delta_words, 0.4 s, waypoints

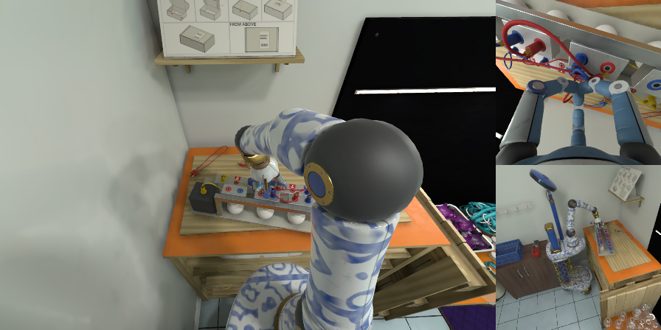R 83 544 438, 32 93 20, -85 18 49, 0, tips 0 -7 135, 5 4 134, -7 4 135. Base. Head -3 46. Camera 1597, 0 72 70, 100 0 0

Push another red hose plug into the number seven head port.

R down 3 away 2t500507495i494496495m508495494 B500500500 E500501
